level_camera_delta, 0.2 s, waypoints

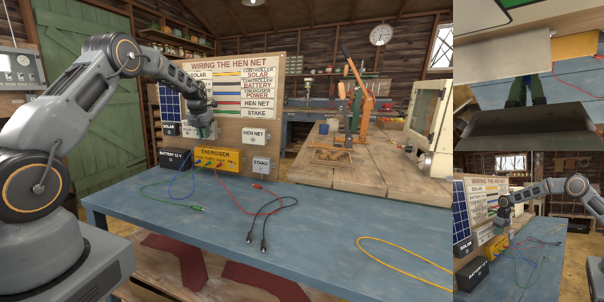R -95 183 891, 14 95 29, 90 0 -44, 12. Base. Camera 375, 0 28 96, 100 1 0

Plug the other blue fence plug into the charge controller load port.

R503500505500500500488 B500500500
